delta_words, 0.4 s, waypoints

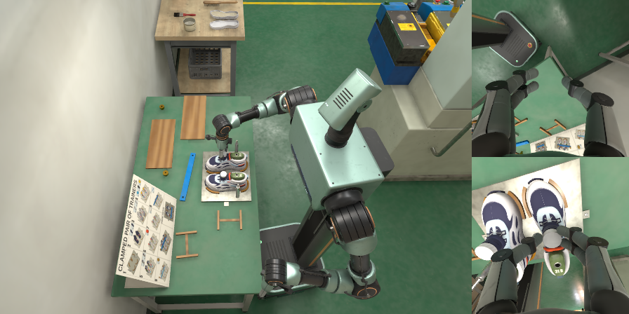R -40 1329 882, 0 100 1, 16 -1 99, 24, tips 0 -20 145, 12 18 147, -12 23 147. L 149 1291 241, 0 100 0, -59 0 -81, 36, tips 0 27 146, 12 -26 147, -12 -26 146. Base. Camera 2323, 2 84 54, 100 -2 0

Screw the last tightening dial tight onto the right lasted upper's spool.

R right 1 near 1 tipaway 0 open 14t500493500i500510500m500503500 L right 0 tipaway 0t500500500i500499500m500499500 B500500500
